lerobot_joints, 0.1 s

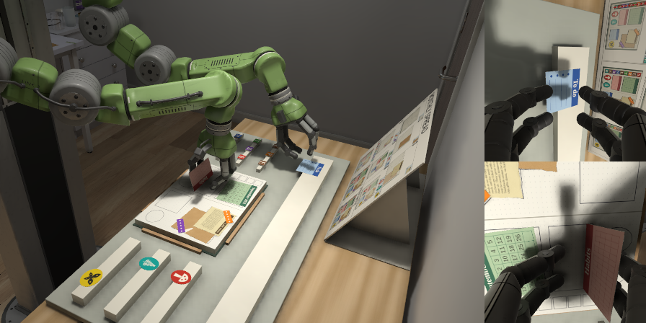R joints -38 7 45 44 139 125 -4, 447 103 48, -7 0 -100, -100 2 7, 30, tips 21 -7 146, 18 39 147, -18 40 148, -18 -9 147. L joints 15 -7 48 63 162 88 -40, 617 305 86, 51 0 -86, 86 0 51, 29, tips 19 23 146, 18 -23 147, -18 -22 146, -18 23 147. Torso joints 751. Base. Camera 868 -663 657, -35 77 -53, 90 43 5
{"right_j1.pos": -38.1, "right_j2.pos": 7.5, "right_j3.pos": 45.4, "right_j4.pos": 44.5, "right_j5.pos": 138.8, "right_j6.pos": 124.7, "right_j7.pos": -4.3, "right_grip.pos": 24, "right_thumb_x.pos": 20.8, "right_thumb_y.pos": -6.7, "right_thumb_z.pos": 146.3, "right_index_x.pos": 18.4, "right_index_y.pos": 39.3, "right_index_z.pos": 146.8, "right_middle_x.pos": -18.4, "right_middle_y.pos": 40.5, "right_middle_z.pos": 147.7, "right_ring_x.pos": -18.4, "right_ring_y.pos": -9.4, "right_ring_z.pos": 146.5, "left_j1.pos": 14.6, "left_j2.pos": -7.3, "left_j3.pos": 48.4, "left_j4.pos": 62.8, "left_j5.pos": 161.8, "left_j6.pos": 88.1, "left_j7.pos": -40.3, "left_grip.pos": 23, "left_thumb_x.pos": 18.6, "left_thumb_y.pos": 22.9, "left_thumb_z.pos": 146.3, "left_index_x.pos": 18.4, "left_index_y.pos": -22.5, "left_index_z.pos": 146.6, "left_middle_x.pos": -18.4, "left_middle_y.pos": -22.5, "left_middle_z.pos": 146.4, "left_ring_x.pos": -18.4, "left_ring_y.pos": 22.7, "left_ring_z.pos": 146.8, "t1.pos": 750.5, "forward.pos": 0.0, "left.pos": 0.0, "turn_left.pos": 0.0}

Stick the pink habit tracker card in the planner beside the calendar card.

{"right_j1.pos": -38.0, "right_j2.pos": 7.3, "right_j3.pos": 45.2, "right_j4.pos": 44.6, "right_j5.pos": 139.1, "right_j6.pos": 124.5, "right_j7.pos": -4.2, "right_grip.pos": 24, "right_thumb_x.pos": 17.8, "right_thumb_y.pos": -7.7, "right_thumb_z.pos": 145.3, "right_index_x.pos": 18.4, "right_index_y.pos": 39.6, "right_index_z.pos": 146.9, "right_middle_x.pos": -18.4, "right_middle_y.pos": 41.1, "right_middle_z.pos": 147.2, "right_ring_x.pos": -18.4, "right_ring_y.pos": -9.8, "right_ring_z.pos": 146.7, "left_j1.pos": 14.6, "left_j2.pos": -7.4, "left_j3.pos": 48.4, "left_j4.pos": 62.8, "left_j5.pos": 161.8, "left_j6.pos": 88.1, "left_j7.pos": -40.3, "left_grip.pos": 24, "left_thumb_x.pos": 18.6, "left_thumb_y.pos": 23.0, "left_thumb_z.pos": 146.3, "left_index_x.pos": 18.4, "left_index_y.pos": -22.9, "left_index_z.pos": 146.7, "left_middle_x.pos": -18.4, "left_middle_y.pos": -22.8, "left_middle_z.pos": 146.5, "left_ring_x.pos": -18.4, "left_ring_y.pos": 23.0, "left_ring_z.pos": 146.9, "t1.pos": 750.4, "forward.pos": -0.1, "left.pos": -0.1, "turn_left.pos": 0.0}
